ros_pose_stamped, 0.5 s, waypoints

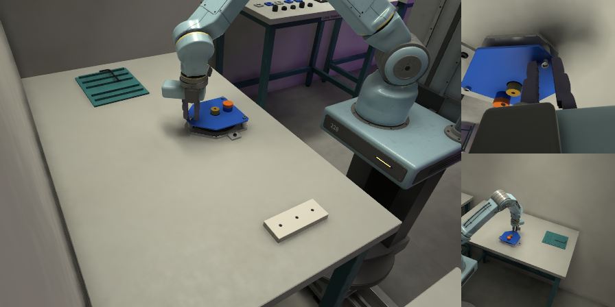R 576 -194 50, -1 0 -100, 81 -58 0, 17. Base. Camera 924 502 543, -44 -65 -62, -85 52 6
pose: {position: {x: 0.5756, y: -0.1945, z: 0.0499}, orientation: {x: 0.890, y: 0.456, z: -0.004, w: 0.000}}
gripper: {position: 0.0165}
base: {forward: 0.0000, left: 0.0000, turn_left: 0.000}

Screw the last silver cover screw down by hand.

pose: {position: {x: 0.5748, y: -0.2034, z: 0.0499}, orientation: {x: 0.533, y: 0.846, z: 0.000, w: -0.001}}
base: {forward: 0.0000, left: -0.0003, turn_left: 0.000}
